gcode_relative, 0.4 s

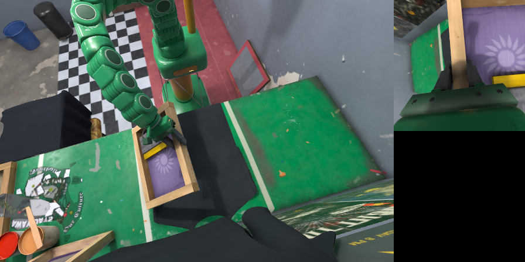R 702 -85 222, 50 44 -75, 8 -88 -46, 35. Camera 962 -18 911, -39 2 -92, 26 96 -9

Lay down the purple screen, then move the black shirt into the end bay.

G91 G1 X-5.7 Y-76.9 Z-52.9 A-7.1 B-0.1 C-0.1 S24.4
